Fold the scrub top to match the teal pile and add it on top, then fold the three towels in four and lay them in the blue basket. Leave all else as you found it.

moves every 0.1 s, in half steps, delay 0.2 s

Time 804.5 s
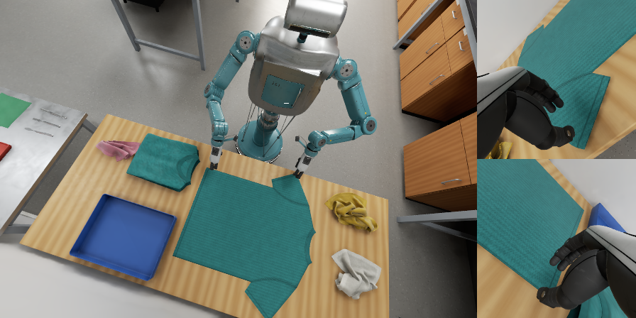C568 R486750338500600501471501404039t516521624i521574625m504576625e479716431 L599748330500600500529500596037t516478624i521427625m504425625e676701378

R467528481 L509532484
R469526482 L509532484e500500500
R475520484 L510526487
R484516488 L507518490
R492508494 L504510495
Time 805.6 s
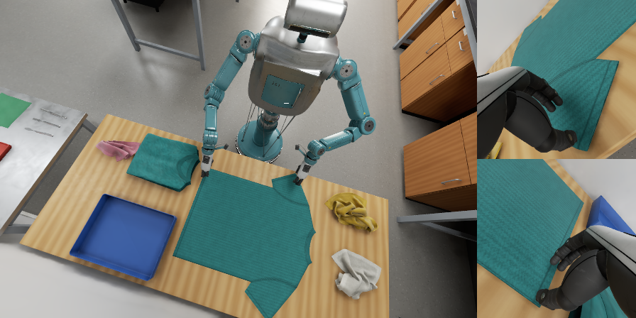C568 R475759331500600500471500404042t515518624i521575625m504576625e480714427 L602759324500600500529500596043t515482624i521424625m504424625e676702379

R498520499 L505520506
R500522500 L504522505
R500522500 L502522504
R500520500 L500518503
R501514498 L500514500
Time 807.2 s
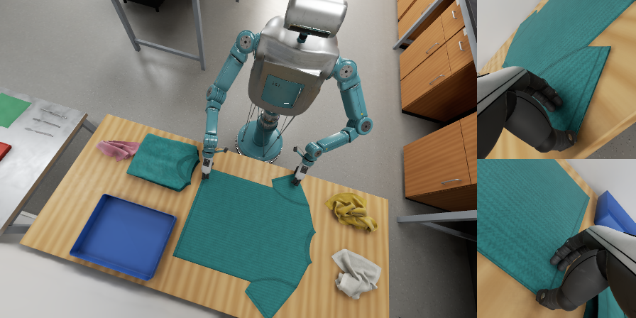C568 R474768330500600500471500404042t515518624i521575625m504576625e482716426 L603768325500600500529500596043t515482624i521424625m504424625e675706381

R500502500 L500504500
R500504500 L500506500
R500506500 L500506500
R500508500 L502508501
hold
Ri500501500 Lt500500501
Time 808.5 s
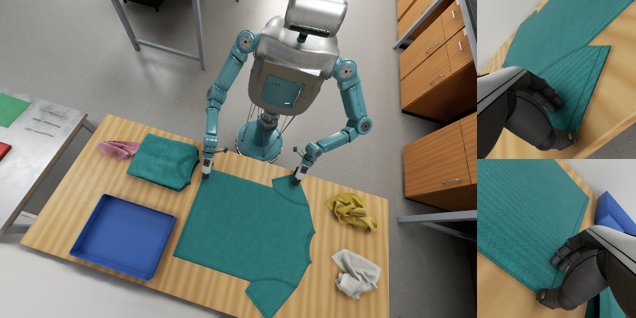C568 R474769330500600499471499404039t515520624i521574625m504574625e483716426 L603769325500600500529500596040t515481625i521426625m504426625e675706381

Ri500496500 Lt500495500i500504500m500504500
Rt500504500i500496500m500496500 Lt500495500i500504500m500505500
Rt500504500i500496500m500496500 Lt500495500i500504500
Rt500504500i500496500m500496501 Lt500495500i500504500m500505500
Rt500504500i500496500m500496500 Lt500495500i500504500m500505500
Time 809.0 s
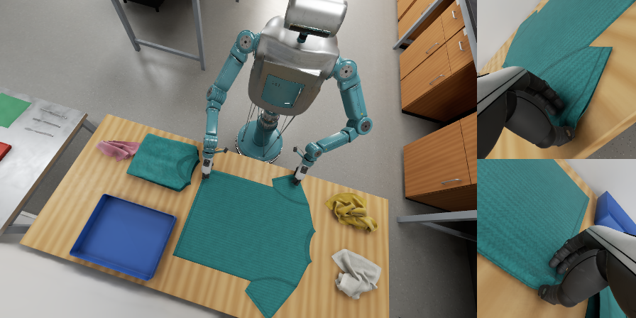C568 R474769330500600499471499404028t516525624i521569625m504569625e483716426 L603769325500600500529500596029t515476625i521431625m504431625e675706381

Rt499504500i500496500m500496500 Lt500495500i500504500m500505500
Rt499504500i500496500m500495500 Lt500495500i500504500m500505500
Rt500504500i500496500 Lt500495500i500505500m500505500
Rt500505500i500495500m500496500 Lt500495500i500505500m500505500
Rt500505500i500495500m500496500 Lt500494500i500505500m500505500
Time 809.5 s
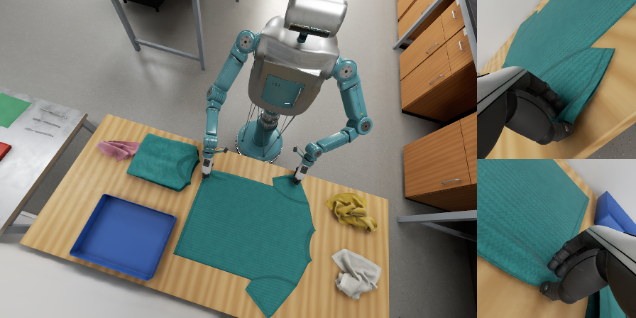C568 R474769330500600499471499404018t515530624i521564625m504563625e483716426 L603769325500600500529500596018t515470625i521436625m504438625e675706381

Rt500505500i500495500m500496500 Lt500494500i500505500m500505500
Rt500505500i500495500m500496501 Lt500494500i500505500m500505500
Rt500505500i500495500m500496500 Lt501494500i500505500m500505500
Rt500506500i500495500m500495500 Lt501493500i500506500m500505500
Rt500506500i500494500m500495500 Lt501492499i500506500m500506500
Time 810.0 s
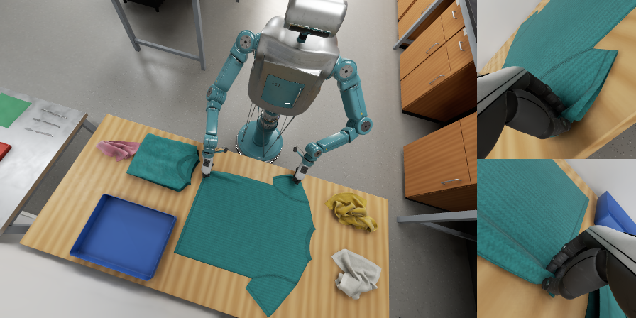C568 R474769330500600499471499404006t515536625i521557626m504557625e483716426 L603769325500600500529501596004t515463625i521443626m504444626e675706381

Rt500508499i500493499m500495500 Lt501496499i500507499m500504499
Rt500504499i500496499m500494500 Lt501494498m500502499
Ri500498499m500493499 Lt501483495i499510496m500506497
Rt500511497i499492498m500497498 Lt503473490i498516493m500509496
Rt501522492i499486495m500495496 Lt504466485i498520490m501511494
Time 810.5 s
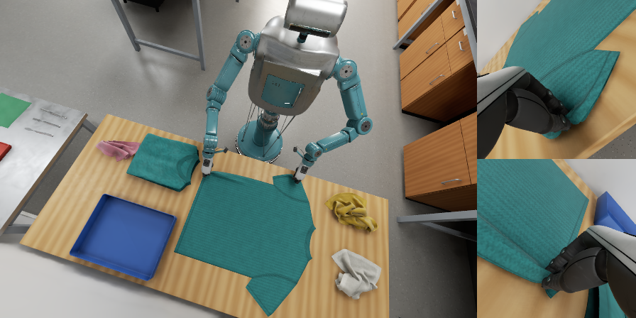C568 R474769330500600499471499404001t516537626i521554627m504553626e483716426 L603769325500600499529501596000t515463626i521448626m504447626e675706381

Rt503531487i498480492m501492495
Rt503533485i497478490m501490495
hold
Rt503533485
hold
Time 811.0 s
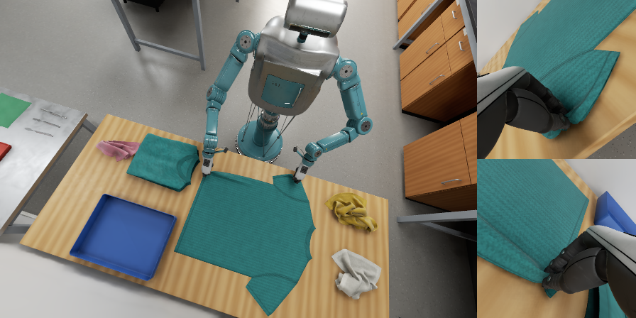C568 R474769330500600499471499404000t516538626i522552626m504551626e483716426 L603769325500600500529501596000t515461626i520446626m506447626e675706381

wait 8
L499508502
hold
hold
hold
hold
hold
R499500504 L502500504
R501492508 L502494507
R504486515 L503486512
R506484522 L506480522
R509488529 L509484529
R508494533 L509492532
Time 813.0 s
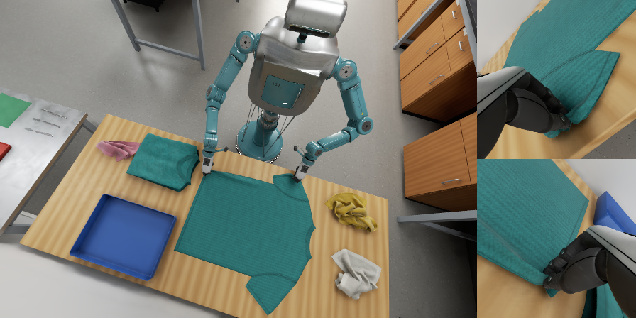C568 R475767332500600500471500404000t514539626i522551626m504550625e482716428 L604767327500600500529500596000t515461626i520446626m506448626e676705382

R509498534 L509498534
R511500533 L511500533
R508500526 L510500527
R506500519 L506500519
L502500511
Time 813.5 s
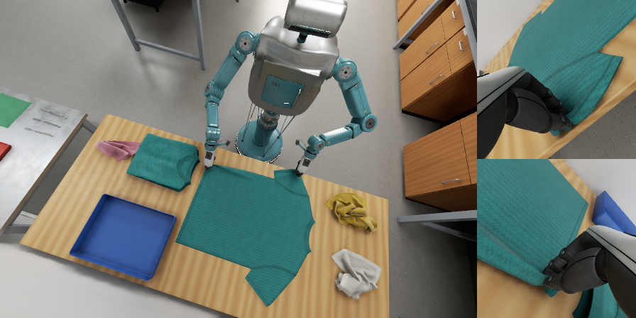C568 R477765340500600500471500404000t514539625i522550626m504550625e479719436 L606765335500600500529500596000t515460626i520446626m506448626e681704385

R500502503
hold
hold
hold
R503500512 L503500510
R507500525 L508500523503498500500
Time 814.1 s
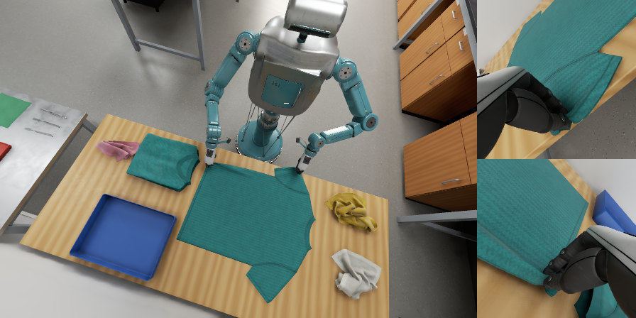C568 R478765343500600500471500404000t514539625i522550626m504550625e478720438 L607765338500600500529500596000t515460626i520446626m506448626e682704387

R511498538 L511498538506498499500e515488506
R514498548e484502545 L514498548507500498500
R515500551 L515498551507500498500
R515502554 L516498552507500498500
R515500554 L516498552507500498500
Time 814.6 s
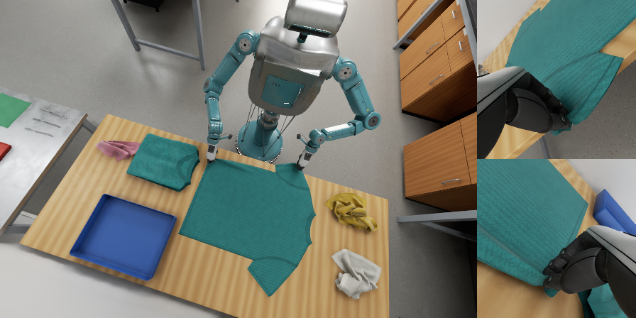C568 R480765350500600500471500404000t514539625i522550626m504550625e476721446 L609764345501600503528497596000t515461626i520446626m506448626e685702388

R516498552 L516500552507500498500
R515500551 L515498551506500499500
R516502552 L515498551507500498500
R515500554 L515498551507500498500
R515498551 L516498549507500498500
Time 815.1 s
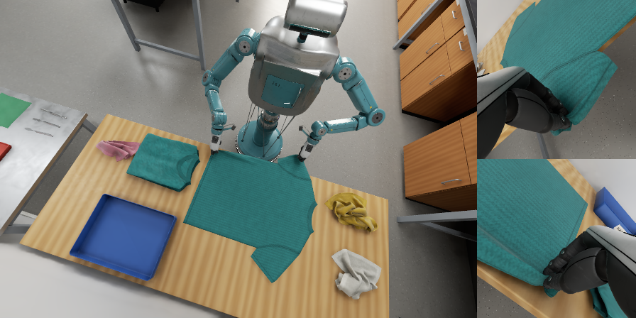C568 R485765364500600500471500404000t514539625i522550626m504550625e474722459 L614764360502600509528491596000t515461626i520446626m506448626e691699393

R512500541 L512500541
R509500529 L509500529504500498500
R504500515 L504500515
L501500506
hold
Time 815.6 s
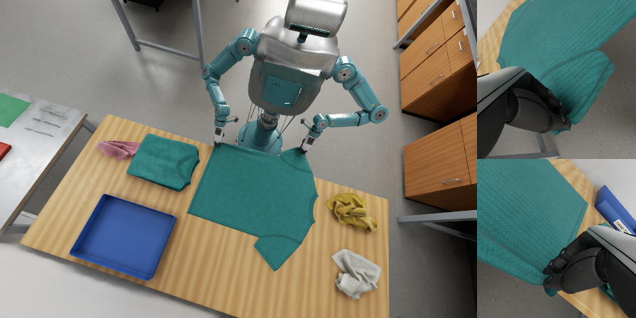C568 R488765376500600500471500404000t514539625i522550626m504550625e473720470 L617763371504599513528486595000t515461626i520446626m506448626e694697396

hold
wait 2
R500496497 L497490490
R499492494 L495480479
R497490490 L491470468
R496488489 L488462459
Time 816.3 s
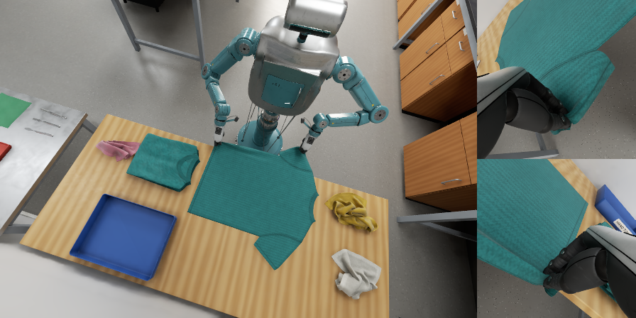C568 R488764377500600500471500404000t514539625i522550626m504550625e473720470 L617763371504599514528485595000t515461626i520446626m506448626e694697396

R496486489 L486460455
R497484488 L486460452
R495486486 L486460452e488488469
R495488486 L486460452499500502500e487488470
R495492486 L486462452
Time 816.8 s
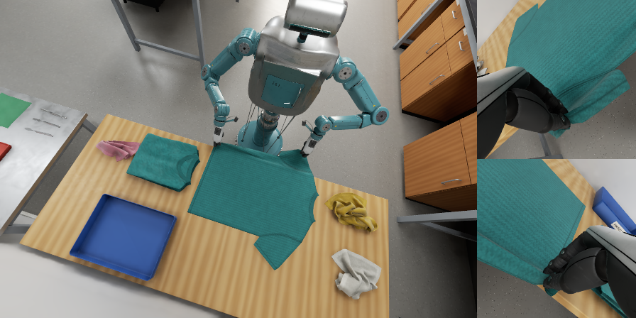C568 R487761374500600500471500404000t514539625i522550626m504550625e472720467 L614753361504599514528485595000t515461626i520446626m506448626e691696390

R495492486 L487464453
R494492485 L486462452497500500500
R494492485 L486462452
R495492486 L487462453
R495494486 L485462454497500500500
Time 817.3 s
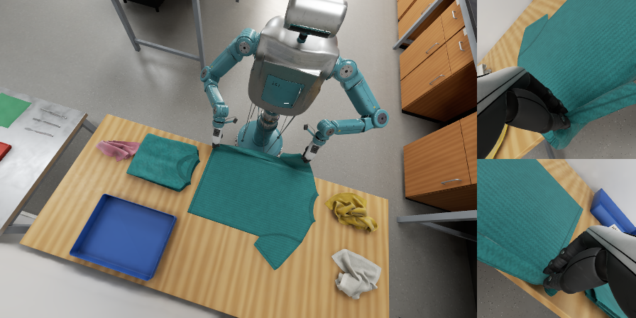C568 R486758370500600500471500404000t514539625i522550626m504550625e472720463 L610742348503599513528487595000t515461626i520446626m506448626e687694383

R495496484 L484464451
R495494484 L484468448497500500500
R495496484 L483476445
R493498482 L483484445497500500500
R496500482 L483498445496500502500
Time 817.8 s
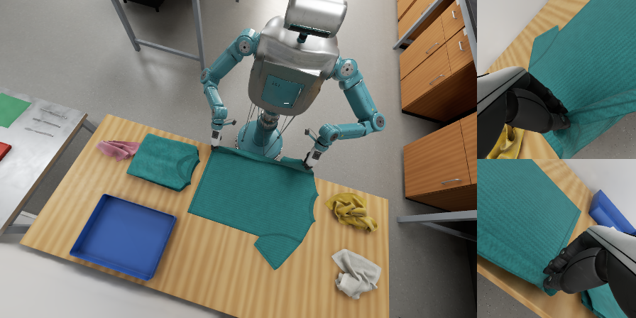C568 R485757366500600500471500404000t514539625i522550626m504550625e472720459 L606733334503599511528488595000t515461626i520446626m506448626e680693376

R495502484 L482510444494500501500
R495504484 L483522445
R496506485 L484530448496500502500
R498508486 L486536452496500502500
R495508486 L487538453e474508491
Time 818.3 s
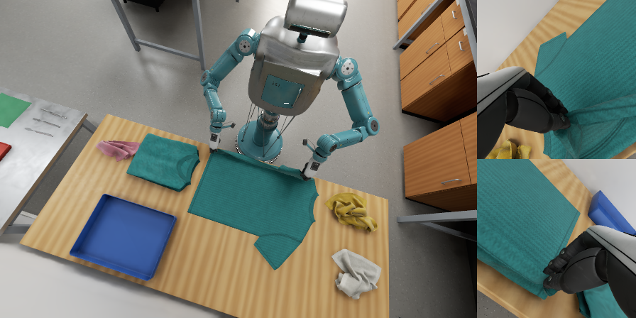C568 R483757361500600500471500404000t514539625i522550626m504550625e472720455 L601733319503600509528491596000t515461626i520446626m506448626e672695371

R495508486 L486540455494500501500e473508490
R495510486 L486540455
R497510488 L488542456496500502500
R495510486 L486538455496500502500
R495510486 L485540456494500501500
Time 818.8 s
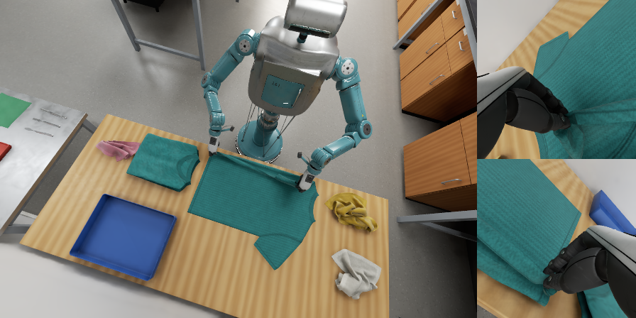C568 R482759358500600500471500404000t514539625i522550626m504550625e474720452 L597744306502600506528494596000t515461626i520446626m506448626e664698368

R497512488 L485542456
R497512488 L487544458496500502500
R497512488 L487542458496500502500
R495514486 L487544460494500501500
R496516489 L487544463
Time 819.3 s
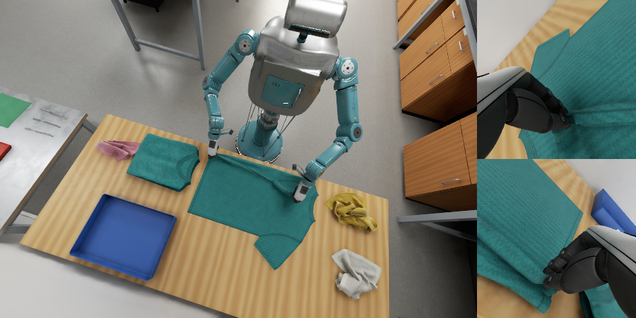C568 R481762354500600500471500404000t514539625i522550626m504550625e475721449 L593755294501600503528497596000t515461626i520446626m506448626e653701366

R497512490 L490538470497500500500
R498508493 L494526478497500500500
R498504496 L498514489
L500504497497500500500
hold
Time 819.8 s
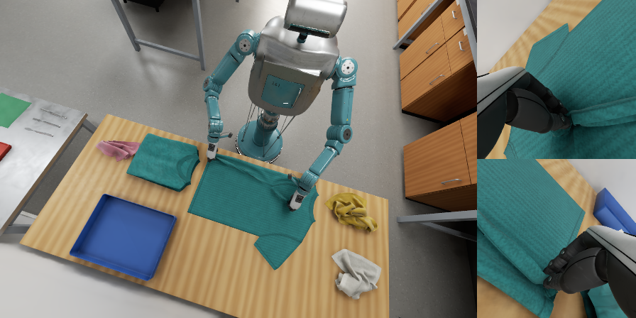C568 R480766351500600500471500404000t514539625i522550626m504550625e476721447 L590765285500600501528499596000t515461626i520446626m506448626e641702364

hold
hold
hold
hold
hold
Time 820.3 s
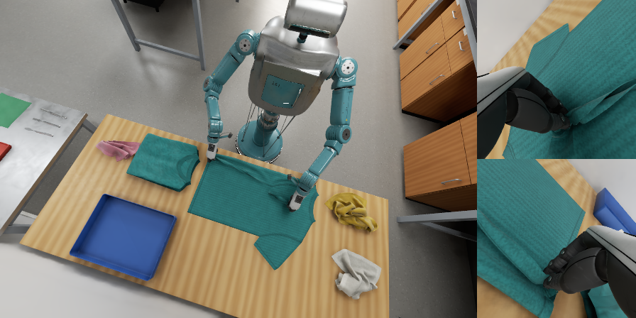C568 R480766351500600500471500404000t514539625i522550626m504550625e476721446 L590766284500600500528500596000t515461626i520446626m506448626e640702365

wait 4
R500502500t504526488i497486493m500495496 L498502499t503473489i499517493m499507496
R500504500t502506496i499504500m500508499 L498504499t501494496i501498499m498494499
R501506498t501484500i500518501m500520501 L500504497t501514499i501483499m499482500
R500504497t502480500i500521500m500523501 Lt502518499i503479499m500478500
R498500496t501474500i500520499m500519500 L498500496t501526500i501478499
R498500493t500487500i500513499 L496500495t500515500i500489500m500491500
R498500489i500506500m500503500 L496500489t499507500i500497500
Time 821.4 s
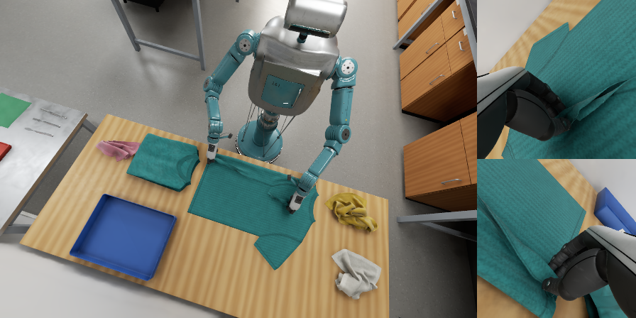C568 R480767351500600500471500404020t515530625i521564626m504567626e477721446 L590766284500600500528500596020t516468625i521434626m504433626e640702364

R496500485t500501500i500502500 L495502484t499500500
R493500480t500501500 L494502478
R493500475 L492500474t500499500i500501500
R493500475 L493500475
R493500475 L493498475500500500500
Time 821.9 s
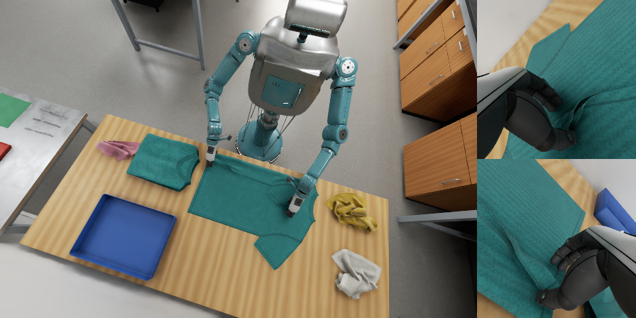C568 R479766347500600500471500404043t515518625i521576625m504576625e477721443 L589767280500600500529500596043t515482625i521424625m504424626e634700363

R492500474 L493498482e422458494
R491500471 Le450472497
R492500477
hold
hold
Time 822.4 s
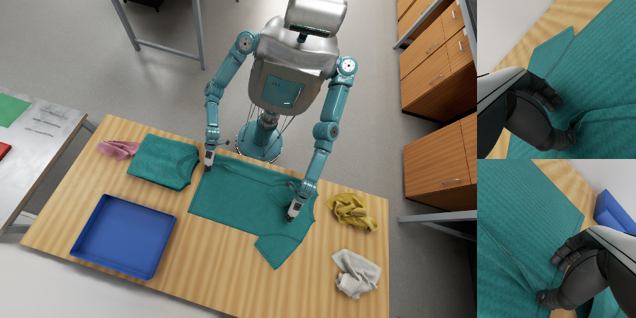C568 R477767340500600500471500404043t515517625i521576625m504576626e479719436 L587766275500600500529500596043t515482625i521424625m504424626e618692361

R500500500
hold
hold
hold
R502500501 L502500501e517510500
R503500502500498500500 L505500504e533516499 B501500499
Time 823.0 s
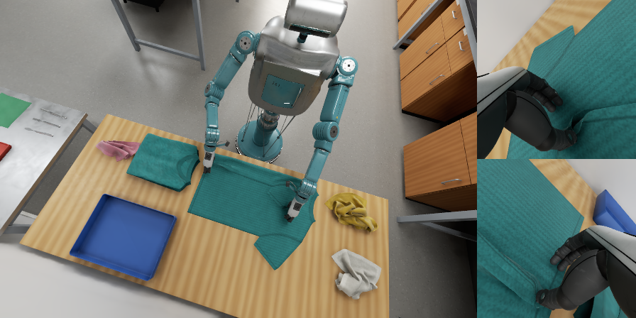C568 R476767339500600500471500404043t515517625i521576625m504576626e479719435 L588766275500600500528500596043t515482625i521424625m504424626e618692362

R506500502 L508502506e537518500 B503500499
R506500502 L508500506e539516501 B504499498
R506502505 L510502507500498500500e539516501 B505499497
R507500508 L510500510e540516503 B505499497
R510500507500498500500 L513500512 B506500497
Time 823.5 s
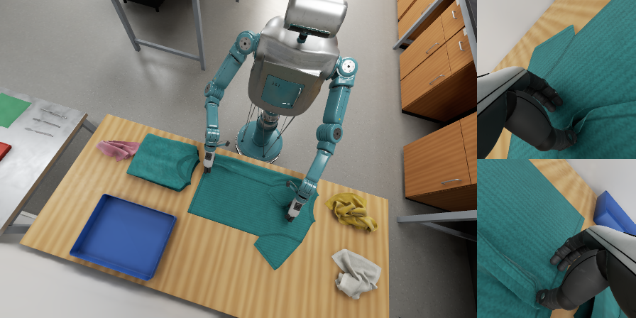C568 R477766338500600500472500404043t515517625i521576625m504576626e479719435 L588767275500600500529500596043t515482625i521424625m504424626e625695361

R514500508 L516500515 B507500497
R516500509500498500500 L518500516502498501500 B508499496
R516500509500498500500 L518502519 B509499495
R514502511500498500500 L520500520500498500500 B510499494
R516502512500498500500 L525502521500498500500 B511499494
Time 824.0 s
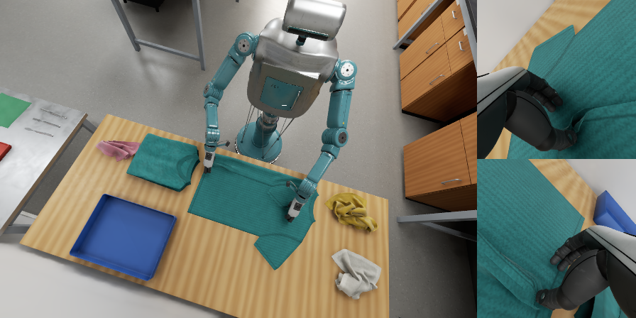C568 R477766339500600500471500404043t515517625i521576625m504576626e477720435 L588767275500600500528500596043t515482625i521424625m504424626e633699358

R518500513500496500500 L526500522500496500500 B511499494
R520500513 L525500523 B512499494
R522500514501498498500 L527500525500498500500 B512499494
R524500515501498498500 L528500526500498500500 B513499493
R524500515500496500500 L531500528502496501500 B514499493
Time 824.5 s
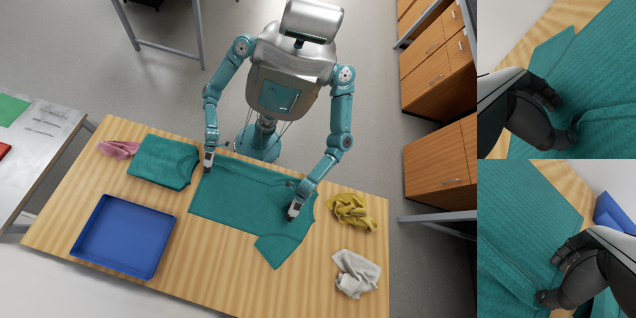C568 R476766339500600500472500404043t515517625i521576625m504576626e475722434 L588767276500600500528500596043t515482625i521424625m504424626e640702353

R524502515 L531500528 B514498493
R525500516500496500500 L531502528500498500500 B515498492
R526500519e498502513 L533502532501496498500 B515499492
R526500519500496500500 L535500531501496498500 B516499492
R527500517500496500500 L535500531500496500500e545492516 B516498491
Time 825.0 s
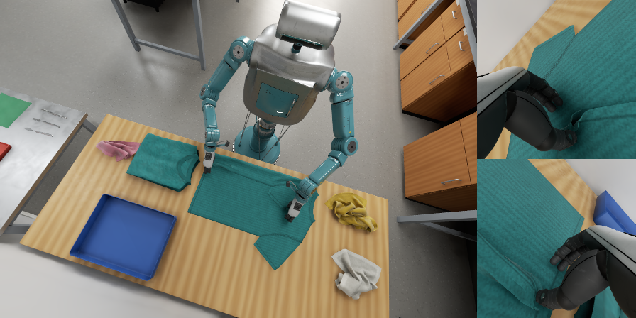C568 R477766338500600500472500404043t515517625i521576625m504576626e472723434 L588767276500600499529501596043t515482625i521424625m504424626e647704349

R527502517 L533502532 B516498491
R527500517500496500500 L535500533500496500500 B516499491
R530500517 L538500533 B516499492
R528500519502496501500 L536500532502496501500 B517498492
R528500519501496498500 L535500533 B517498491
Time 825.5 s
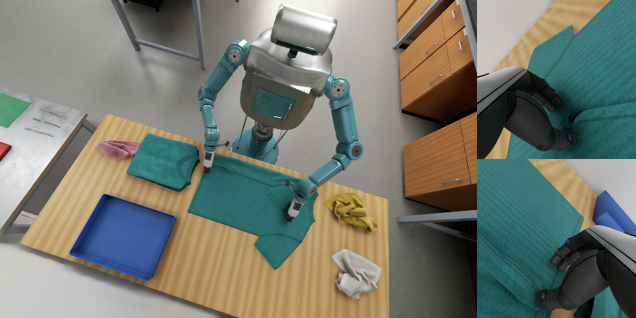C568 R476766338500600499472499404043t515517625i521576625m504576626e468725433 L588766276500600499528501596043t515482625i521424625m504424626e652703343

R526502519501496498500 L535500533501496498500 B517498491
R528500519500496500500 L536500532501496498500 B516499491
R528500519500496500500 L536502532500496500500 B516499491
R528500519500496500500 L536502532 B516498491
R525500516 L533500532500496500500 B516498492
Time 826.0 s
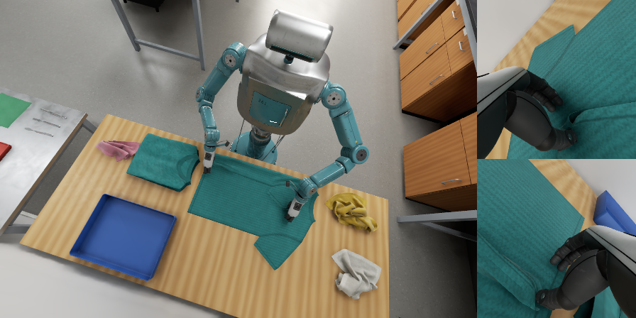C568 R476766338500600500472500404043t515517625i521576625m504576626e466726432 L588766275500600500528500596043t515482625i521424625m504424626e655700337

R524500518500498500500 L532498531 B516499492
R527500517500496500500 L533500529502496501500 B515499492
R525500516 L533502529 B514498492
R522500517500496500500 L530500530501498498500 B514498493
R524500515500496500500 L530500527501498498500 B514499493
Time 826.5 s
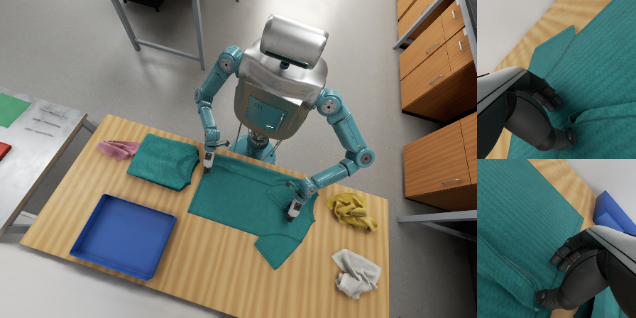C568 R477766338500600500471500404043t515517625i521576625m504576626e463728432 L588767275500600500528500596043t515482625i521424625m504424626e657696332

R524502515 L529500524500496500500 B513499493
R522500514500498500500 L529500524 B513499493
R519500514500496500500 L525500526500498500500 B512499494
R518502513 L523500522500498500500 B511499494
R519500512 L523500519500498500500 B510499494
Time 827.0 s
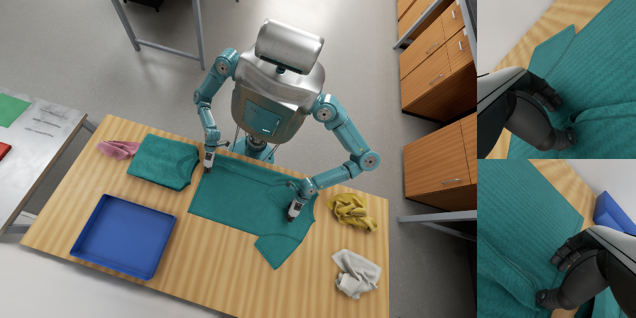C568 R477766338500600499471499404043t515517625i521576625m504576626e462729431 L588766275500600500528500596043t515482625i521424625m504424626e658690327

R517498510500498500500 L521500518500498500500 B510499495
R516500509 L518502519 B509499496
R513500510501498498500 L517500518501498498500 B508499496
R513500510500498500500 L516500515 B507499496
R510500507500498500500 L513500512500498500500 B506500496
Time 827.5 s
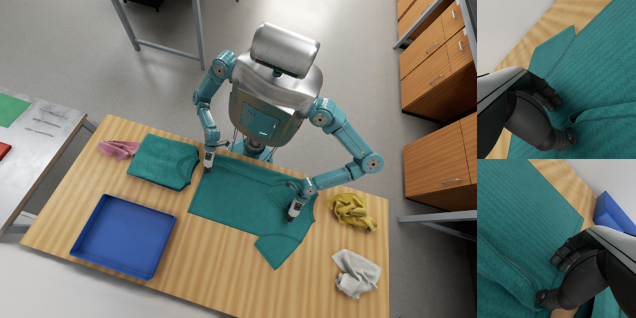C568 R476766338500600500471500404043t515517625i521576625m504576626e460729431 L588767275500600499529501596043t515482625i521424625m504424626e657685322

R509500504500498500500 L512500511 B506500497
R509500504 L511500508 B505500498
R506500505 L508500506 B503499498
L505500506502498501500 B502499499
R503500502
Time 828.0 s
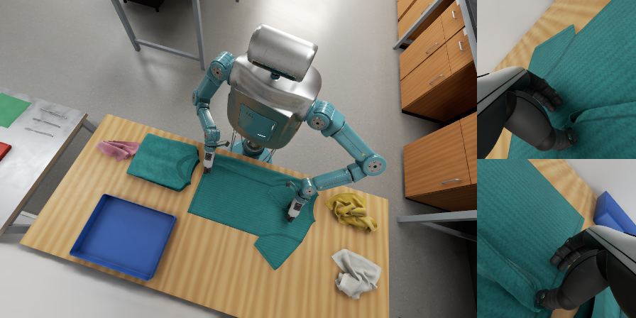C568 R477766338500600500472500404043t515517625i521576625m504576626e460730430 L588767275500600500529500596043t515482625i521424625m504424626e656682319

L502500501500500500500
hold
hold
hold
hold
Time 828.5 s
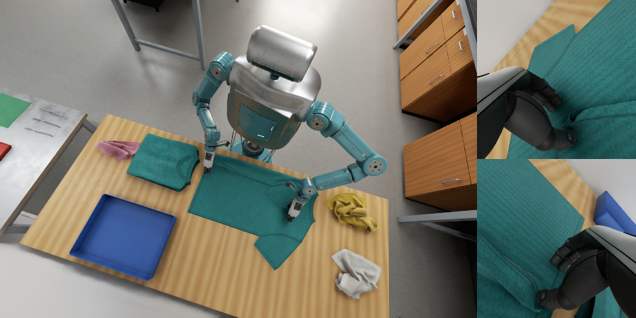C568 R477766338500600500472500404043t515517625i521576625m504576626e460730430 L588766276500600500528500596043t515482625i521424625m504424626e656681319

R498504489 L497502488
R495506479 L493506475
R493504472 L491504471
R493502472 L491502471
R492500474 L491500471
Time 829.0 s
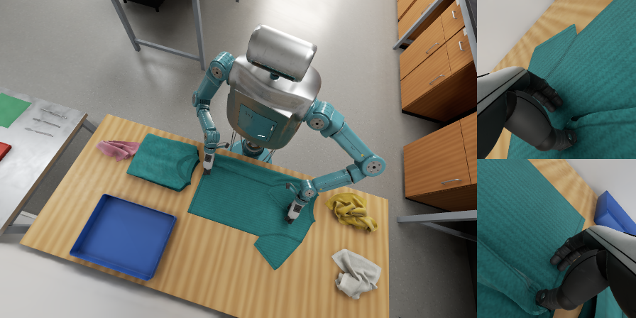C568 R476767335500600500472500404043t515517625i521576625m504576626e460730428 L587767272500600500528500596043t515482625i521424625m504424626e655683318

R490500473 L491500471
R491500471 L491498471
R491500471 L493498472
R493500472 L493500472
R491498471 L493500472
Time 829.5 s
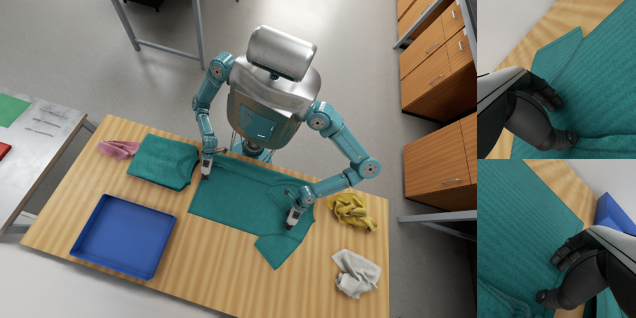C568 R474767328500600500472500404043t515517625i521576625m504576626e460730421 L585767265500600500528500596043t515482625i521424625m504424626e652686317

R491494471 L492494474
R491488471 L490488473
R487480463 L490480460
R484476451 L487478450
R482476444 L483478445
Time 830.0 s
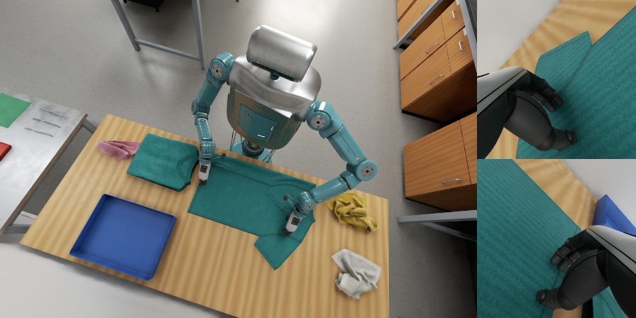C568 R471766320500600500472500404043t515517625i521576625m504576626e460730414 L583765257500600500528500596043t515482625i521424625m504424626e649689314

R483478445 L483480442
R482484447 L483484442
R482490447 L482488440
R481494446 L482494440
R483496445 L482498440
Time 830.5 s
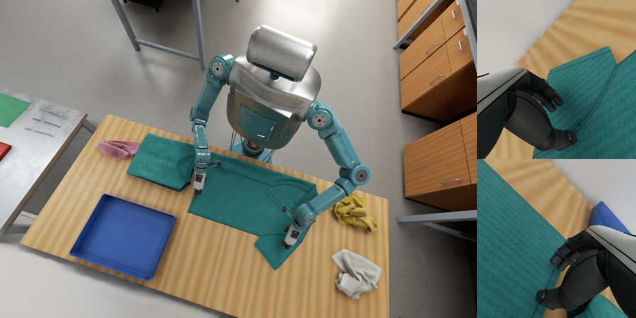C568 R467760305500600500472500404043t515517625i521576625m504576626e460727400 L578760242500600500528500596043t515482625i521424625m504424626e642692309

R482500447 L482500440
R481502448 L482502440
R483504450 L482504440
R483504452 L481506441
R482506454 L481508441
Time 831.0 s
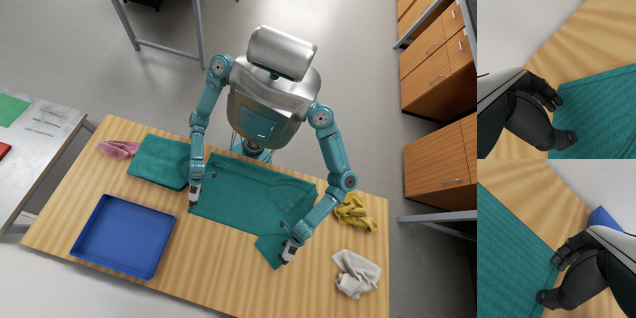C568 R462760291500600500472500404043t515517625i521576625m504576626e461721387 L574760225500600501528499596043t515482625i521424625m504424626e629696303

R483510455 L483510442
R487510463 L487510453
R492508474 L491508468
R497504488 L495504484
hold
